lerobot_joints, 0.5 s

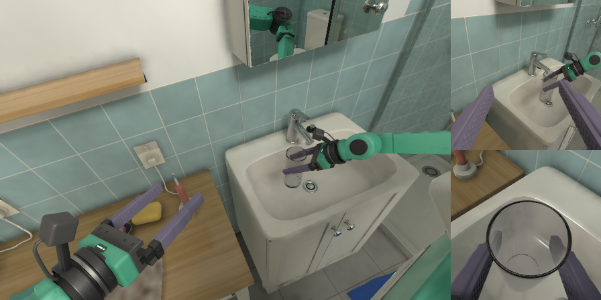R joints -11 80 -19 104 -78 15 -36, 484 -252 179, 67 37 -64, 48 -88 -1, 62. L joints 3 37 24 126 -79 77 -26, 395 129 457, 47 -84 -26, -84 -52 18, 80. Torso joints 831. Camera 157 136 758, 64 -31 -70, -54 -83 -13
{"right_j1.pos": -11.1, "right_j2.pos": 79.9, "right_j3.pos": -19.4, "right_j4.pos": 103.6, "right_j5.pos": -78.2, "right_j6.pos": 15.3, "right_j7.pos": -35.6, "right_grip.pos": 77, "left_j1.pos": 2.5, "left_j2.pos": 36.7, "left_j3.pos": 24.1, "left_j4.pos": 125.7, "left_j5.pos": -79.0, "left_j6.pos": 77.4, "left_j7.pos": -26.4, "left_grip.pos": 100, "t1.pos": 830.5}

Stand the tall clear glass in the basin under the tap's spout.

{"right_j1.pos": -25.6, "right_j2.pos": 61.2, "right_j3.pos": -6.1, "right_j4.pos": 87.9, "right_j5.pos": -62.8, "right_j6.pos": 17.0, "right_j7.pos": -67.4, "right_grip.pos": 64, "left_j1.pos": 2.4, "left_j2.pos": 36.7, "left_j3.pos": 24.2, "left_j4.pos": 125.6, "left_j5.pos": -79.0, "left_j6.pos": 77.5, "left_j7.pos": -26.4, "left_grip.pos": 100, "t1.pos": 830.7}
